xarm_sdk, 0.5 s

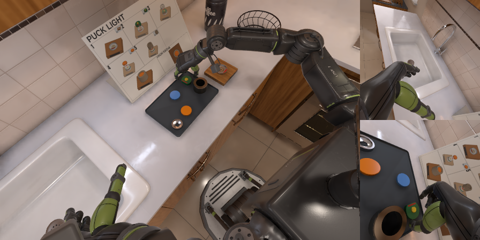R 602 -56 42, 14 -7 -99, 51 86 1, 39, tips 15 10 125, 15 84 125, 6 43 74, -10 40 66, -21 39 60. L 305 376 350, 80 -19 -56, 0 -95 32, 96, tips 15 12 123, 21 -106 124, 4 -106 125, -13 -107 122, -28 -104 102. Base. Camera 183 267 684, 38 -24 -90, -62 -78 -5
right.set_servo_cartesian([602.2, -56.1, 42.0, 179.6, 8.8, 149.3])
right.set_gripper_position(344)
right.move_thumb(15.1, 9.8, 124.6)
right.move_index(15.4, 83.9, 125.3)
right.move_middle(5.8, 43.3, 74.2)
right.move_ring(-9.7, 40.3, 66.3)
right.move_little(-21.3, 39.1, 60.0)
left.set_servo_cartesian([305.0, 375.7, 350.1, 150.7, -49.6, 22.9])
left.set_gripper_position(850)
left.move_thumb(15.0, 12.0, 123.1)
left.move_index(21.1, -105.6, 124.2)
left.move_middle(3.9, -106.2, 125.3)
left.move_ring(-12.6, -106.9, 121.5)
left.move_little(-28.1, -104.4, 102.2)
base.move(0.0, 0.0, 0.0)

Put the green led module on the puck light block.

right.set_servo_cartesian([602.1, -55.5, 35.7, 179.6, 8.8, 149.3])
right.set_gripper_position(347)
right.move_thumb(15.2, 10.1, 124.8)
right.move_index(15.4, 84.1, 125.3)
right.move_middle(5.8, 43.4, 73.7)
right.move_ring(-9.7, 40.3, 65.6)
right.move_little(-21.2, 39.1, 60.5)
left.set_servo_cartesian([305.2, 375.6, 350.1, 150.8, -49.7, 22.8])
